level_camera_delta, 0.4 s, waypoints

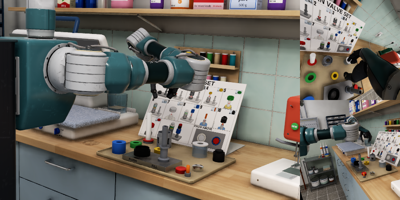R 57 241 1502, 0 100 -1, 94 0 35, 39, tips 15 20 124, 24 74 125, 6 74 125, -10 40 66, -21 39 59. Base. Camera 469, 1 17 99, 100 -4 0

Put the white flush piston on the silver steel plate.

R449546624501523500501t500499500i500500500m500500500r500500500l500500501 B500500500
